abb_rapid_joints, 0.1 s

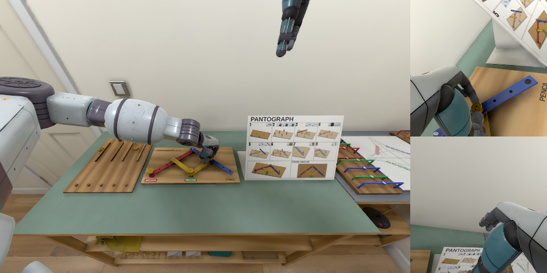R joints 137 29 -73 101 77 -105 74, 688 -13 529, 0 0 -100, 99 -11 0, 119, tips 21 -14 152, 30 130 154, 6 130 155. L joints 119 57 -113 122 47 -52 65, 655 174 41, -3 1 -100, -95 30 3, 8, tips 24 -37 132, 27 -77 135, 9 -54 84. Torso joints 453. Base. Camera 209 31 571, 73 27 -63, 35 -94 0
T_ROB_R: MoveAbsJ [137.3,29.2,-73.3,101.4,77.0,-105.0,73.8], vmax, fine, tool0;
T_ROB_R: g_MoveTo 119.0;
T_ROB_R: Set_thumb [21.3,-13.6,151.9];
T_ROB_R: Set_index [29.9,129.6,153.6];
T_ROB_R: Set_middle [5.8,130.3,154.5];
T_ROB_L: MoveAbsJ [119.3,56.8,-113.1,122.1,46.9,-52.3,65.1], vmax, fine, tool0;
T_ROB_L: g_MoveTo 8.2;
T_ROB_L: Set_thumb [23.6,-37.0,132.3];
T_ROB_L: Set_index [26.6,-76.9,134.6];
T_ROB_L: Set_middle [8.7,-54.5,84.3];
Set_torso [453.2];
Set_base [0.0,0.0,0.0];

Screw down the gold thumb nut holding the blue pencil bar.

T_ROB_R: MoveAbsJ [137.4,29.1,-73.3,101.2,77.0,-105.0,73.7], vmax, fine, tool0;
T_ROB_R: Set_thumb [21.2,-13.5,151.9];
T_ROB_R: Set_index [30.0,129.5,153.6];
T_ROB_R: Set_middle [5.7,130.2,154.5];
T_ROB_L: MoveAbsJ [123.2,57.5,-117.8,118.4,59.5,-39.0,40.6], vmax, fine, tool0;
T_ROB_L: g_MoveTo 0.0;
T_ROB_L: Set_thumb [24.5,-43.1,130.4];
T_ROB_L: Set_index [27.3,-71.8,133.0];
T_ROB_L: Set_middle [8.7,-54.5,80.9];
Set_torso [452.4];
Set_base [0.1,-0.1,0.0];
